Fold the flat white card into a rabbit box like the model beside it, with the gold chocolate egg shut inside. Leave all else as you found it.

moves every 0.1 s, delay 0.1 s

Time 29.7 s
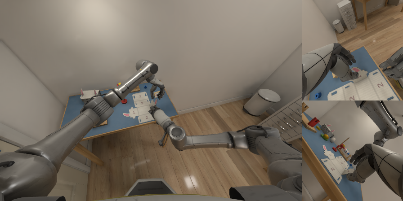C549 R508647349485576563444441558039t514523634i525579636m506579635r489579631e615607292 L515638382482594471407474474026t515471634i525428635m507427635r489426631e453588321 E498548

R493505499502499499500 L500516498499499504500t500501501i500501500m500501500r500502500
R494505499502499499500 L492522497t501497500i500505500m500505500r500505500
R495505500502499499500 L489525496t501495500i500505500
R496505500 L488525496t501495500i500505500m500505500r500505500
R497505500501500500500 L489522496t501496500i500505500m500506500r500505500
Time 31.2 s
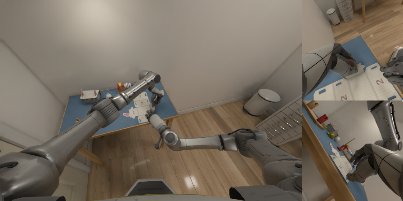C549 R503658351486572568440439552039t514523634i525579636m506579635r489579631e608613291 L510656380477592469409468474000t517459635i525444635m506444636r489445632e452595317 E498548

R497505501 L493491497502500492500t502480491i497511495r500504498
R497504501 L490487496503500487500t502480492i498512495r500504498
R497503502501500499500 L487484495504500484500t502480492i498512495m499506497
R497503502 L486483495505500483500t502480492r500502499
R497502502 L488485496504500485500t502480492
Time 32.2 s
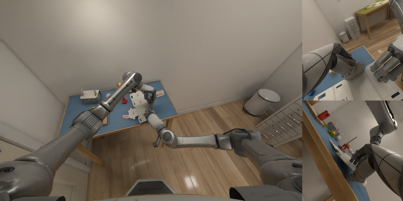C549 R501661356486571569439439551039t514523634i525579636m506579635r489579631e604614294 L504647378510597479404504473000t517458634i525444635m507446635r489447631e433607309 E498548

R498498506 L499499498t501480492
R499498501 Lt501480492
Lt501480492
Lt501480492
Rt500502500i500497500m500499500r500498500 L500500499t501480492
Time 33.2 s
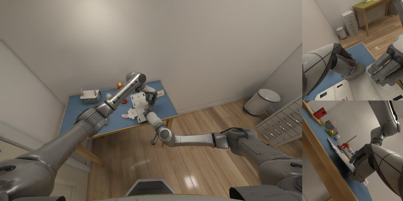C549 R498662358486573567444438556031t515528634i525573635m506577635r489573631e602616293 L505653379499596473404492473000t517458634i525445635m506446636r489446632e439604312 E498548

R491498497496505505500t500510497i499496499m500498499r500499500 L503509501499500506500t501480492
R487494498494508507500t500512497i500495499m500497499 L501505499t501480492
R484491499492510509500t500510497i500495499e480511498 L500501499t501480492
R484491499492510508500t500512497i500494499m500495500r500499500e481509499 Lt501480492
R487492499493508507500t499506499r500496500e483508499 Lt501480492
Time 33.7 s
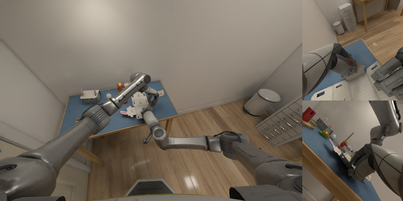C549 R492660357485579559462440570011t517542630i524565633m506572634r489572631e594621291 L506656380494596472405486473000t517458634i526445636m506446636r489446632e442602313 E498548

R493495499496505505500t499506499i500497500m500496500 Lt500480492
R497498498498503503500t499507498i500497500 Lt500479492
Rt500510496i499495499m500496499r500498500 Lt500479492
R499500499500501501500t500510497i499494499m500496500r500496500 Lt500479492
R499501499t500509497i499494498 Lt500479492
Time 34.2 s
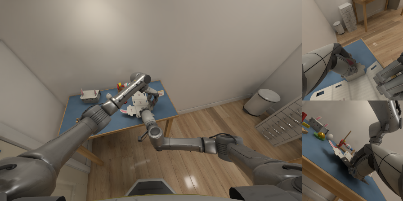C549 R490659357483581557470441575004t518544631i524562633m506566633r489567631e591623290 L506656380494596472405486473000t517459634i526445635m506446636r489446632e442602313 E498548

R500501498499501500500t500509497i500493498m500498500r500497500 Lt500479492
Rt500510497i500492498m500497500r500497500 Lt500479492
Rt499510497 Lt500480492
R499499499t500510496i499491497r500497500 Lt500480492
Rt500511496i498490497m500497500r500497500 Lt500480492
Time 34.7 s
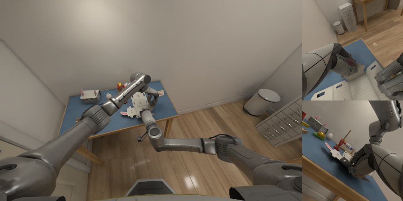C549 R490660356484581556471442576000t518546631i525562634m506562634r489562631e591624289 L506656379494596472405486473000t517459634i526445635m506446635r489446632e442602313 E498548

Rt500511496 Lt500482493i497509496m500504498
Rt500511496i498489496m500498499 Lt500493497i499504498m500502499r500502499
Rt500512495i499489496m500498499r500498500 Lt500501500i501500500m500499500r500499500
Rt500513495i499488496 L500499498i500499500
Rt500513495 Li500499500m500499500r500499500
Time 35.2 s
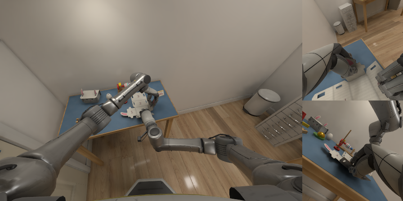C549 R490660356484581556471442576000t518546631i525561635m506560633r489558631e590624289 L506656379494596472405486473000t517460634i526444636m506445636r488445632e442602313 E498548

Rt500513495m500499500 Lt500501500i499499500m500499500r500499500
Rt500514495m500498500r500499500 Lt500502500i500498500m500498500r500498500
Rt500514495i498488495 Lt499506500i500492500m500493500r500493500
Rt500514494r500496498 Lt499509500i500488500m500488500r500489500
Rt500515494i498487495 Lt498511500i499487500m500487500r500485500
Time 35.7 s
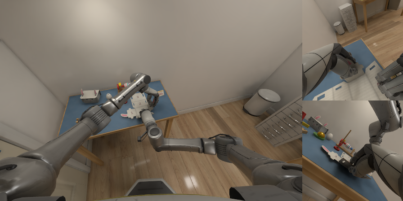C549 R490660356484581556471442576000t518546632i525560635m507560634r489559632e591624289 L506656379494596473405487473013t516466634i526436636m506438636r488438632e442602313 E498548

Rt500515494 Lt498511500i499489500m500487500r500491499
Rt500515494r500498499 Lt498511500i500490500m501488500r500490499
Rt500515494 Lt498511500i500489500m501489500r500489500
Rt500515494 Lt498511500i500489500m500489500r500487500
Rt500516494 Lt498511500i500489500m500489500r500486500
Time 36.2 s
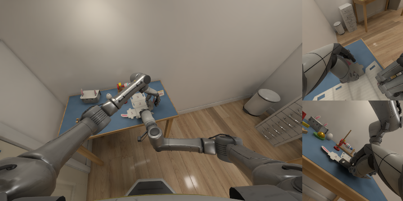C549 R490660356484581556470442576000t518546632i525560635m507560634r489558631e591624289 L506656379494596473405487473049t513483634i525418636m507418636r488419631e442602313 E498548

Rt500516494i497487495 Lt498511500i500489500m500489500r500487500
Rt500516494 Lt498511500i500489500m500489500r500488500
Rt500516493 Lt498511500i500489500m500489500r500489500
Rt500516493 Lt498511500i500489500m500489500r500489500
Rt500516493 Lt498510500i500489500m500489500r500489500
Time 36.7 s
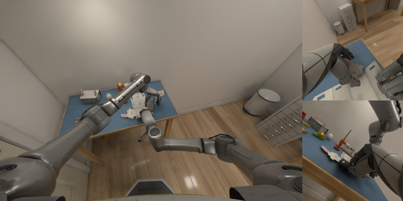C549 R490660356484581556470442576000t518546633i525560635m507560634r489558631e591624289 L506656379494596473405487473084t510501634i525400636m506400636r488400631e442602313 E498548

Rt500516493i498486494 Lt499509499i500490500m500489500r500490500
Rt500516493r500498500 Lt499506499m500490500r500491500
Rt500516493m500498500 Li500495499
Rt500516493
Rt500516493r500497499
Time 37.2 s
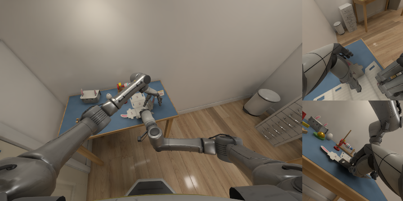C549 R490660356484581556470442576000t518546633i525560635m507560635r489559632e591624289 L506656379494596473405487473104t509510633i525388635m507387636r488387632e442602313 E498548

Rt500516493 L501496500499500501500
Rt500517493 L503492501499500502500
Rt500517493 L510480502498500506500
Rt500517493 L516468504497500511500
Rt500517493i497486494 L517462505497500512500
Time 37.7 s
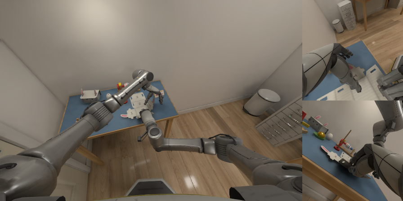C549 R490660356484581556470442576000t518546633i525560635m507560635r489559632e591624289 L510648381486594469406477474104t509510633i525387635m507387636r488387632e448595317 E498548

Rt500517493 L511464503498500509500
R499499499499500501500t500517493 L490471497503500501500
R498498499t500517493 L466478490509501493500
R495497499498501502500t500517493 L448486485512502490500
R495496499497502503500t500517492m500499499 L442491484512502490500
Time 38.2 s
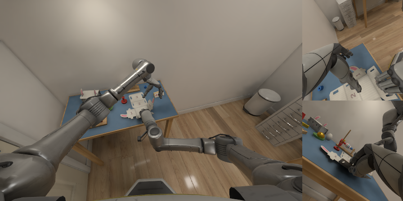C549 R489659356483582555472442577000t518546633i525560635m507560635r489559632e590624289 L501634379486597479406480472104t509510633i525387635m507387636r488387631e434598315 E498548

R496496499496502504500t500517492 L443496485511500492500
R497496499495503504500t500517492 L444499487509499494500
R497495499494503505500t500517492i497485493m500499500 L445500488508499496500
R497495499494503505500t500517492 L446501489508499497500
R497495499495503505500t500516493i497486494r500498500 L454500490507499496500
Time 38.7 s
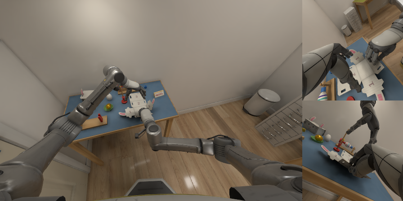C549 R487657356478585548481448583000t518545632i525559635m507560634r489559632e588625288 L471633374497600498405496469104t509510633i525387635m507387636r488387631e406608298 E498548

R498495499495502506500t499512496i497490496m500501501r500499500e498500502 L463500492505499495500
R499495499495502506500t499512496e500499502 L474499494503500493500
R500495500496502506500t499513495i498490496r500498499 L483498496501502491500
R501495500496502507500t500513495 L488497497500505489500
R501495499495502509500t500513495 L489495497500507487500
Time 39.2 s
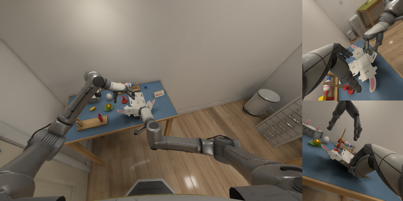C549 R486655356470586542490454588000t518544633i524559635m507561635r489559632e589626288 L458633371513599503405513472104t509510633i525387635m507387636r488387631e396611288 E498548

R501495498496502510500t499513495 L490494497501508485500
R501495498496502510500t499513495r500499500 L491493498501509484500
R501495499496501509500t499513495 L492493498500509484500
R502495499496501509500t499513495e504500497 L494493499499510485500
R502496499497501508500t499513495r500497499e504500497 L495494499500509487500
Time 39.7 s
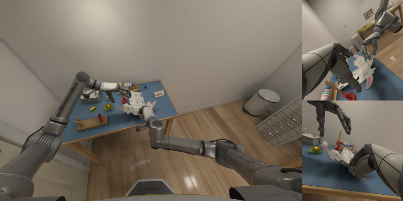C549 R486652356456582536500460592000t518544633i524559635m507561635r489560633e591627284 L455629370541591499409541488104t509510633i525387635m507387636r488387631e396611288 E498548

R502497499498501507500t499513495e502501496 L496494499500507489500
R501497499499501504500t499513495 L498496498500504494500
Rt500516493i498489495m500499499 L500498499500501498500
Rt500515494
Rt499513495i499490496
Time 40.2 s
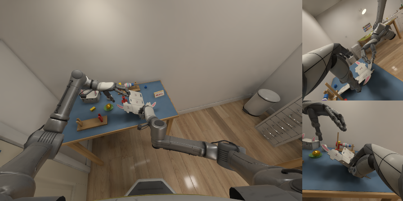C549 R486652355452580535504462592000t518544633i524559635m507561635r489559633e591628283 L454628370551586497414550494104t509510633i525387635m507387636r488387631e397610289 E498548

Rt499513494
Rt499513494
Rt499514494
R501499499t499514495m500500501
Rt499514495
Rt499514495
Rt499514494
R501500499t499514494
Rt499514494 L502503495500498500500
Rt499514494 L503513485500493500500
Rt499514495m500499499 L505520480500491500500
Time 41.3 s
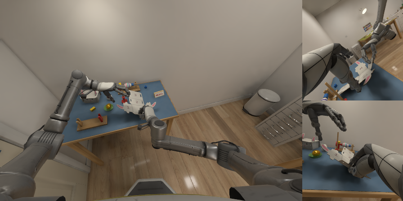C549 R486652355452580535504462592000t518544633i525559635m507561636r489559633e591628282 L454629369550586498414550492104t509510633i525387635m507387636r488387631e396613284 E498548

Rt499515494i498490496 L509519487500494500500
R500499499500500499500t499514494 L516512497499497500500
R498502499500500496500t499514495 L521500504498500502500
R495504498501500491500t499514495 L523491507496502504500
R492506496502500486500t499514495 L523491508494503506500
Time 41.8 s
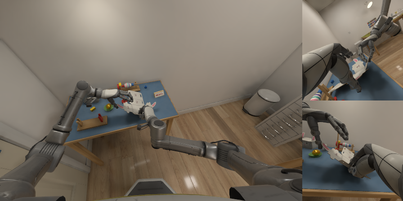C549 R485653355455582535502461592000t518544633i524559635m507561635r489559633e589628284 L461635366549587499414548484104t509511633i525387635m507387636r488387631e399617283 E498548

R489508495502501483500t499514494 L522496506492503508500
R489510496502501482500t500516493i498489495e474498515 L521501505492503507500
R490510496502501482500t500518492i498487495m499499500e474497515 L523505505493502507500
R491510496501502482500t500520491i498486494m499498499e473498512 L529509506492502508500t500499500
R493509497500502485500t500518492i498487495 L536511507491503509500
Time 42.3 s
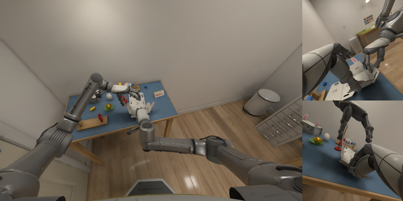C549 R482657354481590540492458591000t518545633i524559635m507561635r489559633e579627289 L471635369538591486408535483104t509511633i525387635m507387636r488387631e405612293 E498548

R496506498500501490500t500519491 L540511508491502509500t500499500
R499503498500501494500t499514495i499490496m500500501 L539510507491502508500
Rt499513495 L533508506493502505500
Rt499513495 L524507504495501504500
Rt499514494m500500499r500498500 L514508502496500508500
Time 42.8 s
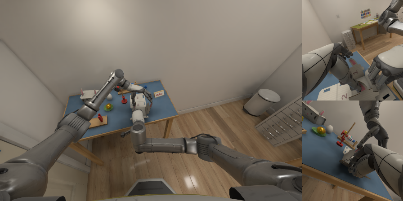C549 R480660353498591541487459590000t518544633i525559635m506561636r489559633e570627291 L491642373523592467403518483104t509510633i525387635m507387636r488387631e423605308 E498548

Rt499514494 L507508501496500513500
Rt499514494r500499500 L504508500496500516500
Rt499513495m500497498 L504506500496500516500
R500500499500500500500t499513495 L503504500497500512500
Rt499513495m500498499 L496499498498500506500
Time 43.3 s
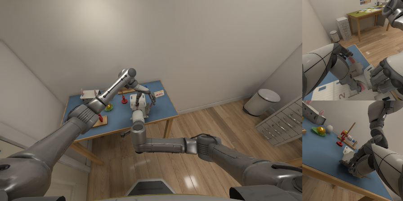C549 R480660353498591541488459591000t518544633i525559635m506561634r489559633e570627291 L494647373500591459402492483104t509510633i525387635m507387636r488387631e431599314 E498548

Rt499514495m500499500 L484493496499500500500
Rt499514495 L475490495500500495500i499501500
Rt499514494 L474492495500500493500
Rt499514494 L477495496499501494500
Rt499514494 L481496497499501494500
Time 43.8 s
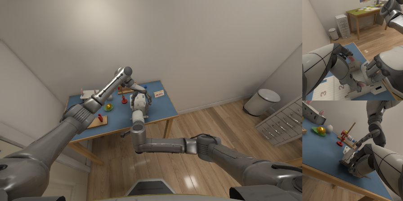C549 R480661353498591541487459590000t518544633i525559635m506560635r489559633e571627291 L484644372504591458402496483104t509510633i525388635m507387636r488387631e423600311 E498548

R501499500t499514495 L487497499500501495500
Rt499514495m501500500 L494498499
Rt499514494
Rt500514494
Rt500514494
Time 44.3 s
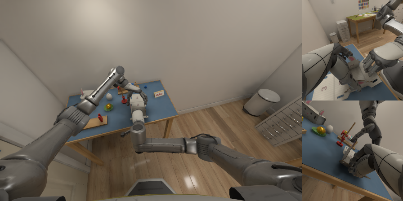C549 R480661353498591541487459590000t518544633i525559635m507561635r489559633e570627291 L479643372508590457401501484104t509510633i525388635m507387636r488387631e420600310 E498548

R501498500497500500500t500514494m499500500
R500496504491500499500t500514495
R499494506485500498500t500514495
R498494507483500497500t500514495e490489516
R499494507483500497500t500516493i498489495r500498499
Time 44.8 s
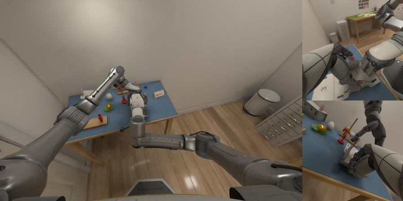C549 R479659355501597523487477596000t518544633i525559635m506561635r489559633e568624295 L479643372508590457401501484104t509510633i525388635m507387636r488387631e420600310 E498548

R499494508483500497500t500519492i497488495m500499500
R499495508483500497500t501521491i497487494
R499495508482500498500t500520491r500497499
R499496509482500498500t500520491
R499497509483500497500t500520491
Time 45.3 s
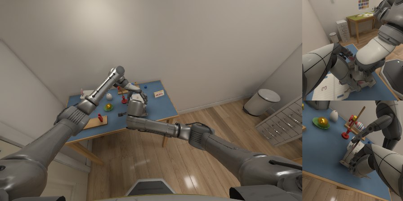C549 R479658358506599490486511598000t518545633i524559635m506561635r488559633e560618303 L480643372508590457401501484104t509510633i525388635m507387636r488387631e420600310 E498548

R499497508485500497500t500520491 L500497500
R500497506486500498500t500520491e487484514 L499492505
R500498505488500499500t500515494i499489496m500501501e489484514 L499487510
R500499504490500499500t499514494e493482516 L499482514
R500499503492500499500t499513495i499490496r500498499e496483515 L499483513
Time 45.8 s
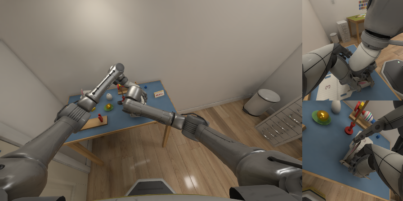C549 R478657361510593466487535593000t518544633i524559635m506562636r488558633e554610310 L479638376508590457401502484104t509510633i525388635m507387636r488387631e422596314 E498548

R501499502t499514495r500499500 L500490507
Rt499514495m500496498
Rt500516493i499490496m500496497
Rt500519492i498488495
R501499499499500500500t500511496i499493498m500499500r501500500 L498497502502500500500t501494501i500506501m500503500r500502500
Rt500502500i500499500m500501501r501500500 L492493511506500501500t501491501i500509501m500507500r500506500
